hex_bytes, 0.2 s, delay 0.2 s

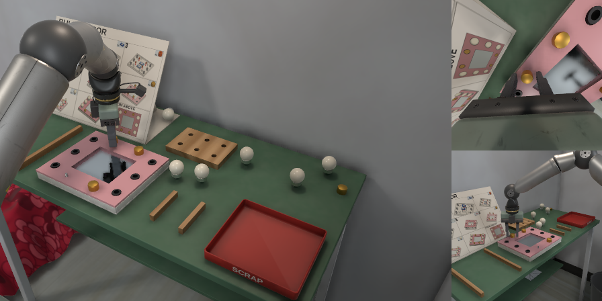R -293 654 962, -2 100 1, 25 2 -97, 40. Base. Camera 702, 2 58 81, 100 -3 0

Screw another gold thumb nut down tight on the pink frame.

7FF8038088078072F4A24800800800
